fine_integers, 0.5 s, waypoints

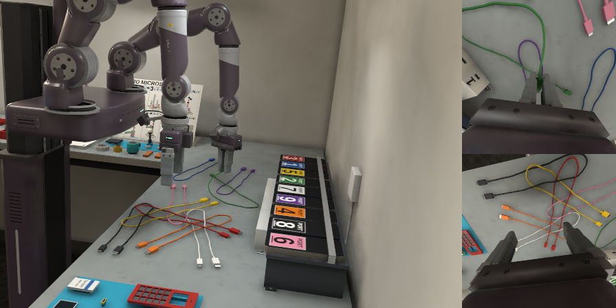R 313 -158 156, 0 0 -100, 0 100 0, 94. L 397 225 69, 0 0 -100, -86 51 0, 15. Base. Camera 585 -1233 523, -11 96 -26, 99 14 8
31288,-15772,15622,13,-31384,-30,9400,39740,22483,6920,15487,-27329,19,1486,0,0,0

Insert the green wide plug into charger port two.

31839,-18897,13489,1,-31411,22,9400,47971,15467,6479,2232,-31436,18,0,1,5,1
